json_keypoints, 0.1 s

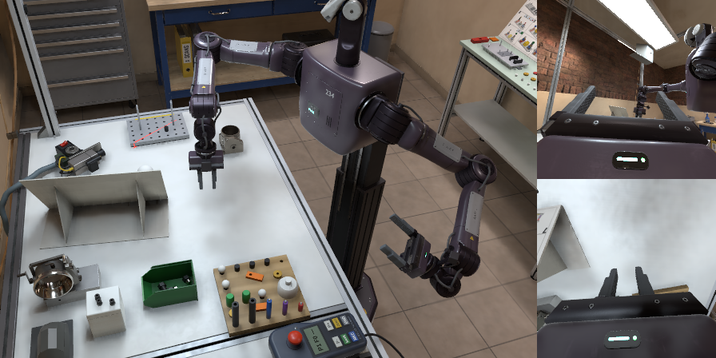R 476 -145 160, 8 14 -99, -88 48 -1, 32. L 251 445 319, 45 -69 57, -84 -55 0, 110. Base. Camera 1061 990 1282, -45 -61 -65, -82 57 3
{"right": {"points": [466.3, -161.3, 278.0, 498.8, -156.9, 159.7, 453.4, -132.3, 159.4]}, "left": {"points": [196.9, 527.4, 250.3, 196.5, 409.3, 318.7, 305.4, 480.2, 318.4]}, "base": [0.0, 0.0, 0.000]}

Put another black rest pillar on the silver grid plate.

{"right": {"points": [461.5, -99.1, 263.8, 495.2, -90.7, 146.1, 448.8, -68.1, 145.7]}, "left": {"points": [196.7, 527.9, 250.4, 196.3, 409.7, 318.6, 305.2, 480.6, 318.3]}, "base": [0.1, 0.0, 0.000]}
